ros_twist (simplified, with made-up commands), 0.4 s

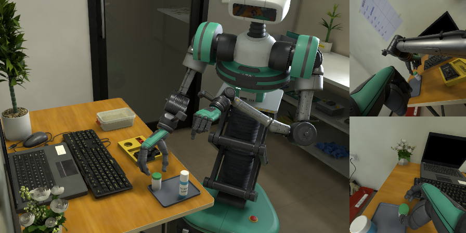R 633 -172 76, 33 34 -88, 69 -72 -1, 42, tips 15 18 124, 24 76 126, 7 75 126, -10 40 66, -22 39 59. L 431 -112 116, 51 -14 -85, -82 23 -53, 0, tips 21 -44 80, 17 -47 124, 6 -44 74, -10 -41 66, -22 -38 60. Base. Camera 1493 221 760, -83 -32 -45, -39 92 5

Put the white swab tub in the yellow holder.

right_twist: {linear: {x: 0.004, y: 0.007, z: -0.051}, angular: {x: 0.00, y: 0.00, z: 0.00}}
right_gripper: {position: 0.043}
right_thumb: {thumb_x: 0.000, thumb_y: 0.000, thumb_z: 0.000}
right_index: {index_x: 0.000, index_y: 0.000, index_z: 0.000}
right_middle: {middle_x: 0.000, middle_y: 0.000, middle_z: 0.000}
right_ring: {ring_x: 0.000, ring_y: 0.000, ring_z: 0.000}
right_little: {little_x: 0.000, little_y: 0.000, little_z: 0.000}
left_twist: {linear: {x: 0.000, y: 0.000, z: 0.000}, angular: {x: 0.00, y: 0.00, z: 0.00}}
left_gripper: {position: 0.000}
left_thumb: {thumb_x: 0.000, thumb_y: 0.000, thumb_z: 0.000}
left_index: {index_x: 0.000, index_y: 0.000, index_z: 0.000}
left_middle: {middle_x: 0.000, middle_y: 0.000, middle_z: 0.000}
left_ring: {ring_x: 0.000, ring_y: 0.000, ring_z: 0.000}
left_little: {little_x: 0.000, little_y: 0.000, little_z: 0.000}
cmd_vel: {linear: {x: 0.000, y: 0.000}, angular: {z: 0.000}}
